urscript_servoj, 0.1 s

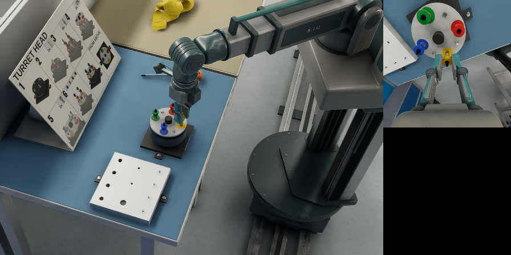R joints -24 93 50 50 0 -93 72, 559 231 918, 0 0 -100, -74 -68 0, 17. Torso joints 622. Camera 724 1187 2065, -13 -62 -78, -99 12 7
servoj([-0.4249, 1.6308, 0.050, 0.050, 0.0016, -1.6310, 1.2535])
rq_move(211)
set_torso([0.622])

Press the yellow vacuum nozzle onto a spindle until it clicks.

servoj([-0.4249, 1.6160, 0.050, 0.050, 0.0017, -1.6167, 1.2534])
rq_move(255)
